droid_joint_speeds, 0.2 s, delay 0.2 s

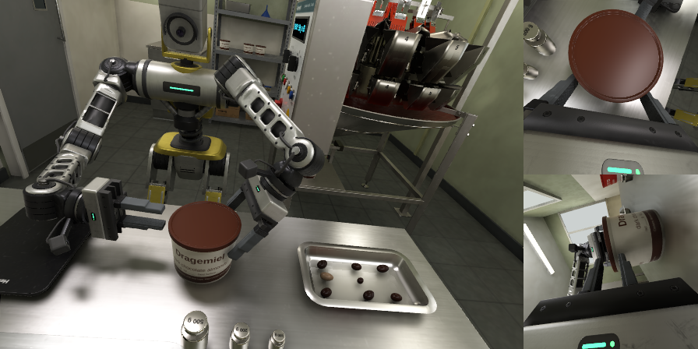R joints 58 3 -30 46 -67 67 9, 601 66 1003, 7 100 0, 0 0 -100, 28. L joints 112 -11 131 61 85 88 -117, 594 206 980, 14 -57 -81, -97 -24 0, 110. Torso joints 369. Camera 1008 204 1355, -86 10 -50, 2 99 15

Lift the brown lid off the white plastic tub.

[-0.01, -0.01, 0.00, 0.01, 0.00, -0.01, 0.00, 0.75, 0.00, 0.00, 0.00, 0.00, 0.00, 0.00, 0.00, 0.00, 0.000]
